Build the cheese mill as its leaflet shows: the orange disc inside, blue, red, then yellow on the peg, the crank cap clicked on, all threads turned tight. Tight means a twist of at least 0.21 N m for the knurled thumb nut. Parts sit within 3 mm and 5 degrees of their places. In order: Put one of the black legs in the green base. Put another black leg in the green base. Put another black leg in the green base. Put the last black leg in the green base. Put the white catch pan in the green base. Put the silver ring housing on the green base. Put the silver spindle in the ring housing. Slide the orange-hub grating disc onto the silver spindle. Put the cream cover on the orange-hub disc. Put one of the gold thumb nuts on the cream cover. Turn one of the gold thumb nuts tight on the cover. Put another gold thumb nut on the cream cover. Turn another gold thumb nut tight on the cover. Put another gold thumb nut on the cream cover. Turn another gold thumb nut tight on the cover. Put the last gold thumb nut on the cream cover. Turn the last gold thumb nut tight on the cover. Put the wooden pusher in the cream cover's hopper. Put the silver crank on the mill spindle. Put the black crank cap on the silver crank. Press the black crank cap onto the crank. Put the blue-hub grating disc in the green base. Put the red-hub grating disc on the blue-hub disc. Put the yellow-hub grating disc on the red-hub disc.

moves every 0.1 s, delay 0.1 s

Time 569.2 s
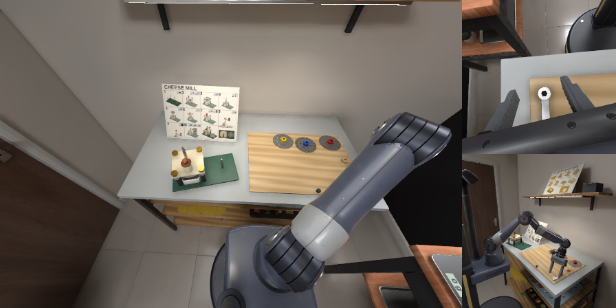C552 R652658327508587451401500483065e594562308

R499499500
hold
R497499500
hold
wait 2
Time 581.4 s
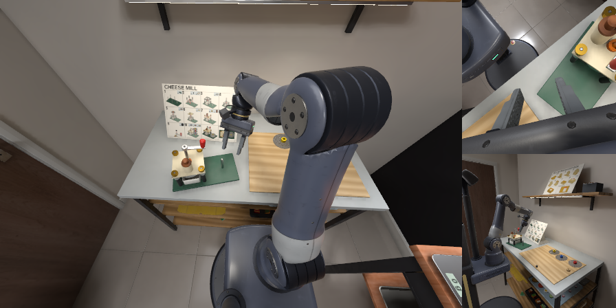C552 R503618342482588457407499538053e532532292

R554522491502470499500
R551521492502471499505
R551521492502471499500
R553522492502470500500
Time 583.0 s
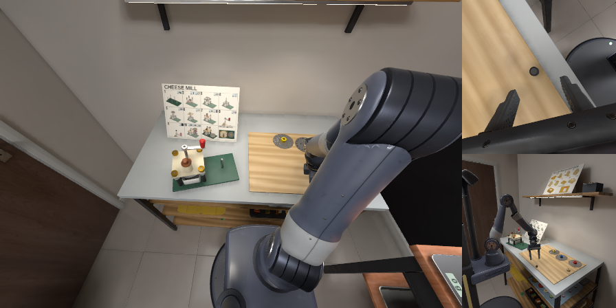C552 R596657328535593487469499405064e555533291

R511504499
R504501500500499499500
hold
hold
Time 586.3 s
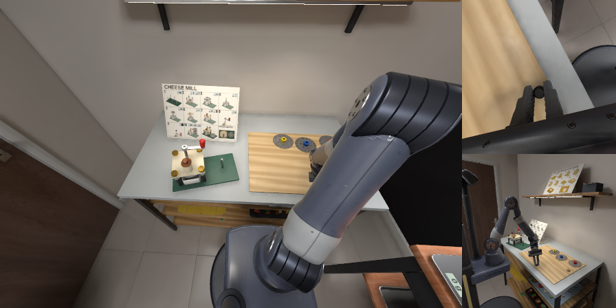C552 R602664327536593491476500403017e561536296

R500489500
R500494499
hold
hold
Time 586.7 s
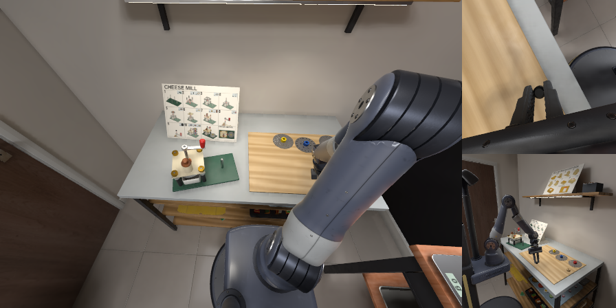C552 R602659327536593490476499403017e558534292

hold
R491497499500497500500
R480493499500494500500
R467488498501490500500
R457486497500487500500
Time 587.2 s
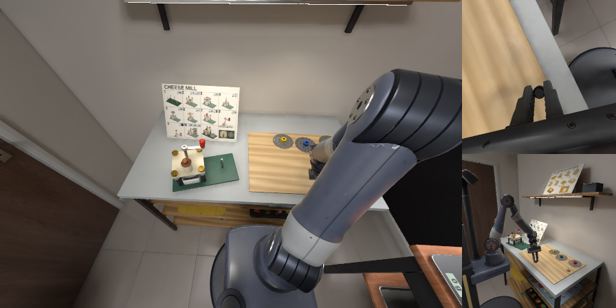C552 R598658327537593492480499402017e556533290

R450484497500483500500
R446482498500480501500
R445481498500477501500
R444482498500475501500
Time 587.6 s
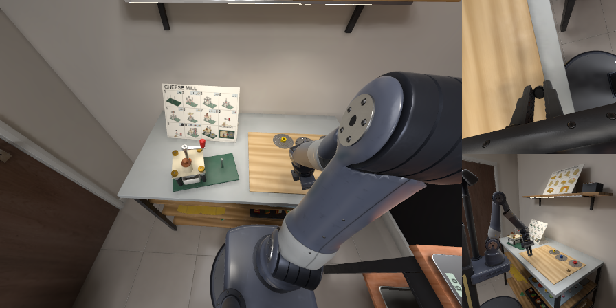C552 R574650326538592503509500400017e542527272

R443482499499474501500
R443482500499474501500
R445482502500473501500
R445481503500472501500
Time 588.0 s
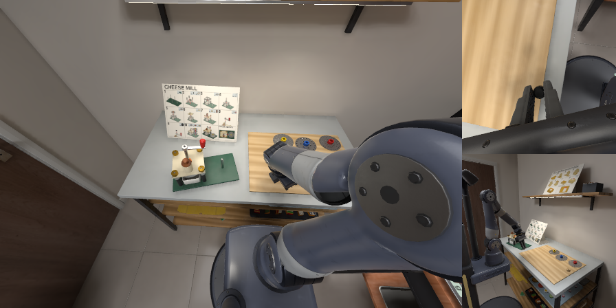C552 R552643325535592516542499409017e540526260

R446482504499473501500
R446482507499472501500
R447482509500472501500
R447482510500472501500
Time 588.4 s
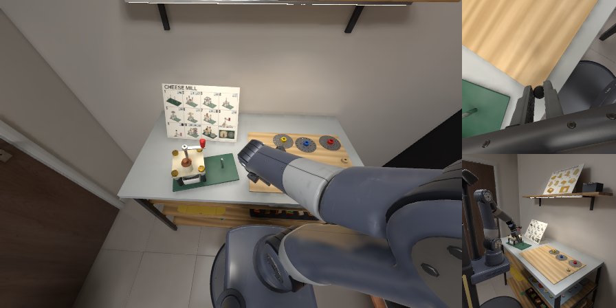C552 R525634327524593530579499439017e544526253

R447482511500472501500
R446482513500472500500
R444481515500472500500
R444481516499473501500
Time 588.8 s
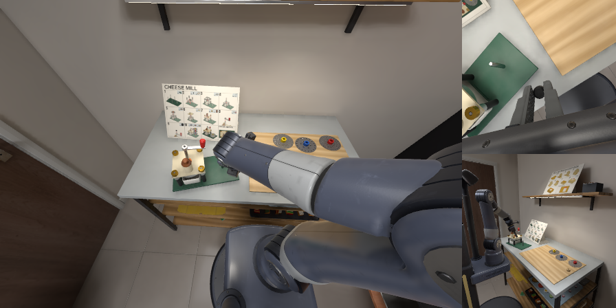C552 R505627331512592536596499471017e544526256

R444480517499474501500
R444480518500474501500
R445480519500476501500
R446481519500479501500
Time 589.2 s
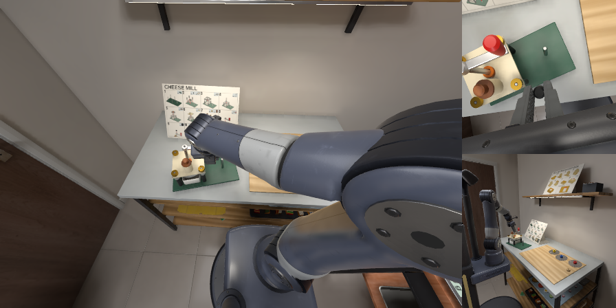C552 R480619338497593537599499511017e537526263

R452485517500483501500
R459489514500486501500
R472497510501491500500
R486504505
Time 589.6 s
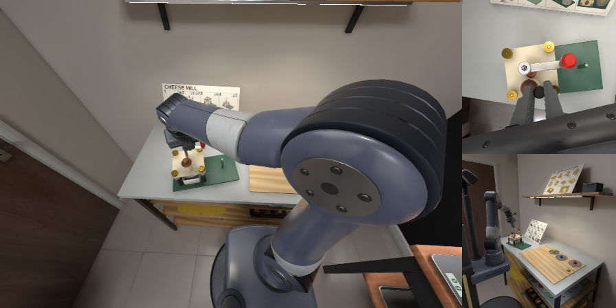C552 R459612345486593534593500537017e526528272

R494504502500499501500
hold
hold
hold
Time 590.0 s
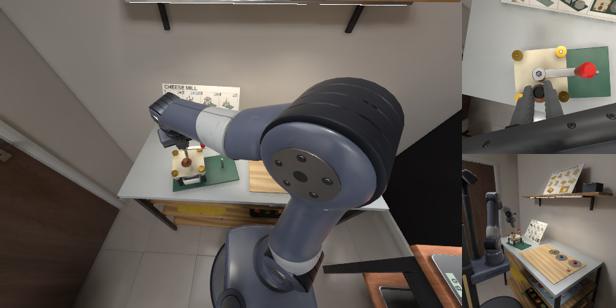C552 R454613346485593534591500541017e523529274

hold
hold
R503499500
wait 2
R501500499
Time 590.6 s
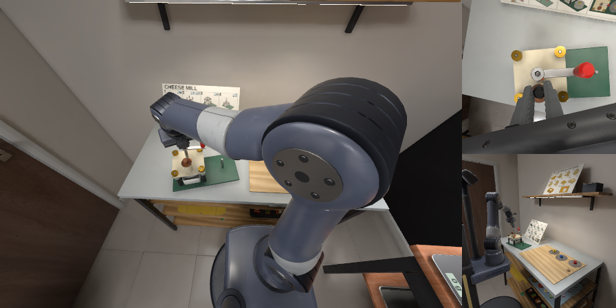C552 R455613346485593534591500540017e524529274

hold
R501499501
R499498506
R496497512
R495501514
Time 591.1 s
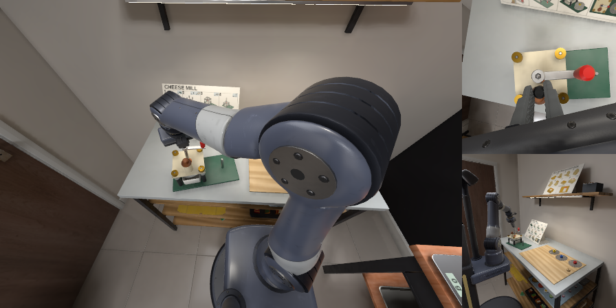C552 R454613348485593534591500540017e523529275

R497506513
R499509508
R500510502
R501510499
